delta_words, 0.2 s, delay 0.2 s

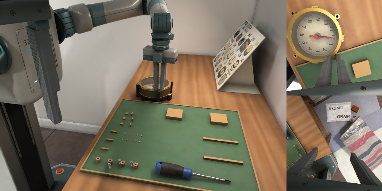R -156 161 216, 0 100 0, -74 0 -67, 92. L 65 427 853, 0 100 0, 93 0 -38, 13. Base. Camera 508, 0 48 88, 100 0 0

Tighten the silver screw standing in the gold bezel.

R right 0 L right 0 cw 16 close 13 B500500500
